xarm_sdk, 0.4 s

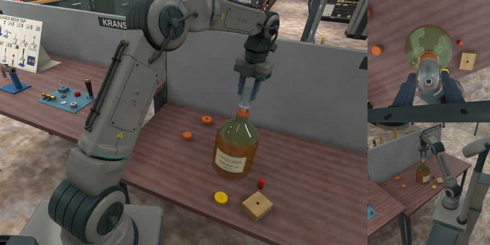R 493 -382 366, 0 0 -100, -66 -75 0, 40. Camera -188 -193 741, 80 3 -60, 6 -100 3
arm.set_servo_cartesian([493.2, -381.7, 366.4, -179.9, 0.2, -41.4])
arm.set_gripper_position(308)

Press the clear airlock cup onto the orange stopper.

arm.set_servo_cartesian([492.4, -381.8, 367.3, -179.8, 0.4, -41.4])
arm.set_gripper_position(424)
